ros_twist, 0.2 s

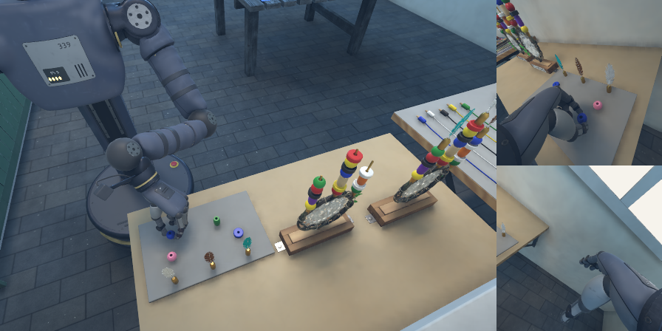R 540 -220 1034, 0 0 -100, 100 0 0, 96, tips 15 -12 123, 21 106 124, 4 106 125, -13 107 122, -28 104 102. L 580 125 757, 27 -21 -94, -61 -79 0, 9, tips 15 -30 125, 15 -63 125, 6 -44 71, -10 -40 63, -21 -39 57. Base. Camera 907 179 1362, -57 27 -77, 41 91 2

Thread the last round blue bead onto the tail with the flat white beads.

right_twist: {linear: {x: 0.000, y: 0.000, z: 0.000}, angular: {x: 0.00, y: 0.00, z: 0.00}}
right_gripper: {position: 0.096}
right_thumb: {thumb_x: 0.000, thumb_y: 0.000, thumb_z: 0.000}
right_index: {index_x: 0.000, index_y: 0.000, index_z: 0.000}
right_middle: {middle_x: 0.000, middle_y: 0.000, middle_z: 0.000}
right_ring: {ring_x: 0.000, ring_y: 0.000, ring_z: 0.000}
right_little: {little_x: 0.000, little_y: 0.000, little_z: 0.000}
left_twist: {linear: {x: 0.023, y: 0.099, z: 0.149}, angular: {x: 0.00, y: 0.00, z: 0.00}}
left_gripper: {position: 0.000}
left_thumb: {thumb_x: 0.000, thumb_y: 0.000, thumb_z: 0.000}
left_index: {index_x: 0.000, index_y: 0.000, index_z: 0.000}
left_middle: {middle_x: 0.001, middle_y: -0.001, middle_z: -0.013}
left_ring: {ring_x: 0.000, ring_y: 0.000, ring_z: -0.009}
left_little: {little_x: -0.001, little_y: -0.003, little_z: -0.006}
cmd_vel: {linear: {x: 0.000, y: 0.000}, angular: {z: 0.00}}
